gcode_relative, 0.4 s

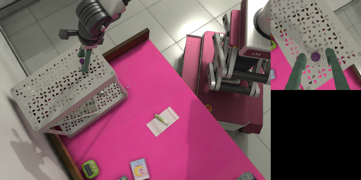R 347 -705 847, 9 -29 -95, -90 -43 5, 46. Camera 710 -444 1632, -34 -6 -94, -18 98 0

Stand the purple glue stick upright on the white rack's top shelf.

G91 G1 X-0.7 Y1.9 Z12.1 A0.0 B0.0 C0.0 S46.0
